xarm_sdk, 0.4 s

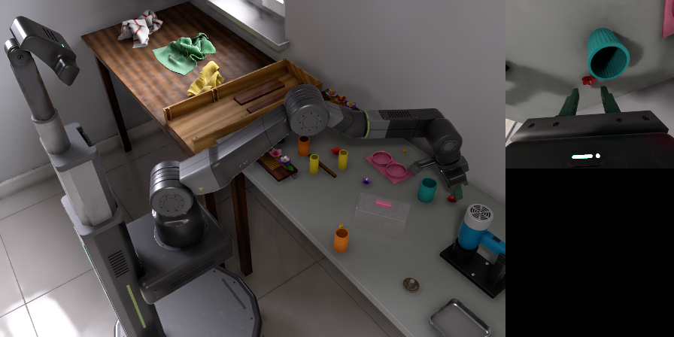R 749 -434 48, 33 -17 -93, 47 88 0, 41. Base. Camera -240 -916 1068, 39 62 -69, 82 -57 -5
arm.set_servo_cartesian([748.8, -434.2, 47.6, 180.0, 21.7, 152.1])
arm.set_gripper_position(318)
base.move(0.0, 0.0, 0.0)

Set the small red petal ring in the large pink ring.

arm.set_servo_cartesian([748.1, -433.8, 30.7, 180.0, 21.6, 153.7])
base.move(-0.1, -0.2, 0.0)
